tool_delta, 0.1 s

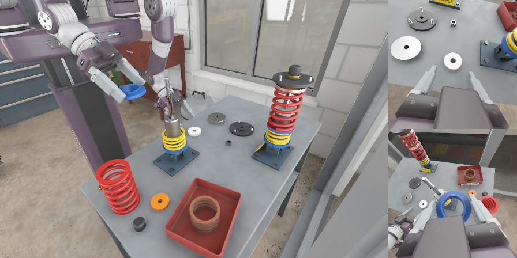R -174 192 467, 66 72 -23, -33 0 -94, 80. L -58 434 691, 54 71 -45, -65 1 -76, 74. Base. Camera 479, -2 57 82, 100 4 0

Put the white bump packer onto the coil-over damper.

R547478495505500495490 L500500500 B500500500
